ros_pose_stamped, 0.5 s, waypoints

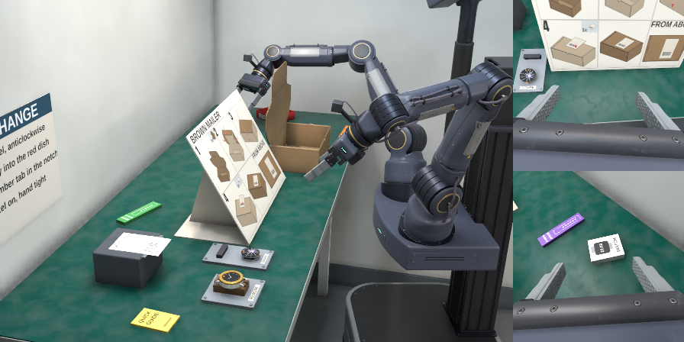R 621 -358 99, 55 50 -66, 64 -76 -4, 97. L 412 385 170, 66 -26 -71, -37 -93 0, 110. Base. Camera 565 1830 766, 0 -92 -39, -100 0 0
right_pose: {position: {x: 0.6210, y: -0.3578, z: 0.0991}, orientation: {x: -0.860, y: -0.305, z: -0.378, w: 0.157}}
right_gripper: {position: 0.0970}
left_pose: {position: {x: 0.4125, y: 0.3847, z: 0.1699}, orientation: {x: 0.906, y: -0.176, z: 0.377, w: 0.073}}
left_gripper: {position: 0.1100}
base: {forward: 0.0000, left: 0.0000, turn_left: 0.000}

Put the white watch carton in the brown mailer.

right_pose: {position: {x: 0.6750, y: -0.3264, z: 0.0839}, orientation: {x: -0.855, y: -0.363, z: -0.340, w: 0.148}}
left_pose: {position: {x: 0.4116, y: 0.3857, z: 0.1699}, orientation: {x: 0.906, y: -0.176, z: 0.377, w: 0.073}}
base: {forward: 0.0001, left: -0.0004, turn_left: 0.000}
